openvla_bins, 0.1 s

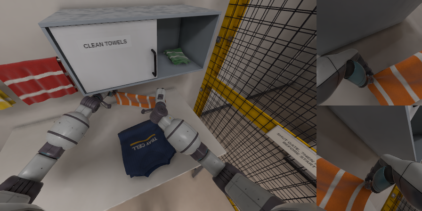R 21 -67 846, 12 1 99, 12 -99 -1, 0, tips 22 44 154, 30 64 155, 6 63 155. L -343 -115 890, 12 1 99, -12 99 0, 0, tips 21 -44 154, 30 -63 155, 5 -62 154. Base. Head 0 46. Camera 763, 0 -69 -72

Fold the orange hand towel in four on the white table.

128 128 128 128 128 128 0 128 128 128 128 128 128 128 128 128 128 128 128 128 128 128 0 128 128 128 128 128 128 128 128 128 128 128 128 128 128
